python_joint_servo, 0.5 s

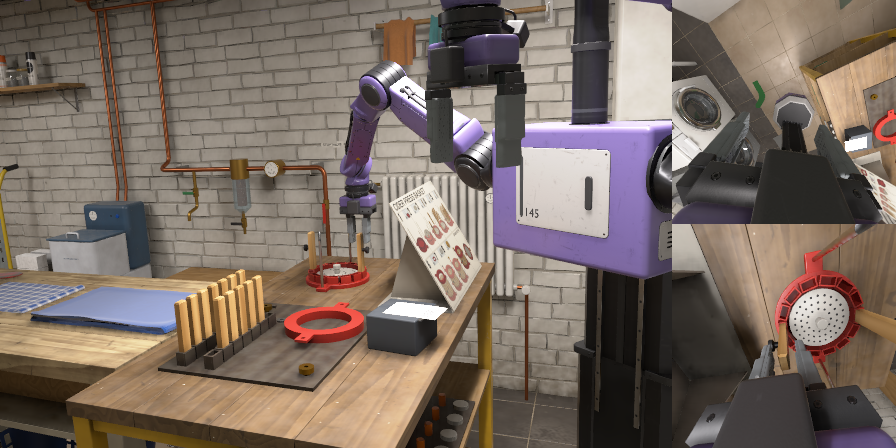R joints 149 39 -84 97 52 -56 -132, 100 -707 128, 0 -1 -100, 60 -80 0, 32. L joints 149 22 40 70 4 -118 65, 536 210 436, 0 0 -100, 0 -100 0, 94. Torso joints 828. Base. Camera 1017 713 494, -50 -84 -19, -85 52 -6
right.servo_j([2.607, 0.674, -1.461, 1.685, 0.899, -0.981, -2.312])
right.gripper.move(0.032)
left.servo_j([2.603, 0.387, 0.697, 1.222, 0.071, -2.053, 1.138])
left.gripper.move(0.094)
torso.move(0.828)
base.move(0.000, 0.000, 0.000)

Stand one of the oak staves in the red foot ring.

right.servo_j([2.592, 0.507, -1.454, 1.657, 0.906, -1.174, -2.116])
left.servo_j([2.598, 0.382, 0.697, 1.213, 0.074, -2.056, 1.137])
